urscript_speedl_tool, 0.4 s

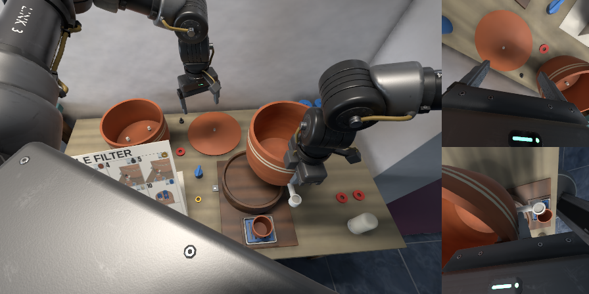R 191 512 236, 0 100 0, 6 0 -100, 13. L -68 526 505, 0 100 0, -91 0 -42, 102. Base. Head 26 57. Camera 716, 0 84 54, 100 0 0

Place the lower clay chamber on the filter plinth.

speedl(in_tool([-0.155, 0.080, 0.014, 0.00, 0.00, 0.00]), a=5) # right
rq_move(255) # right
speedl(in_tool([0.000, 0.000, 0.000, 0.00, 0.00, 0.00]), a=5) # left
rq_move(18) # left
set_base([0.000, 0.000, 0.000])
set_head([0.00, 0.00])
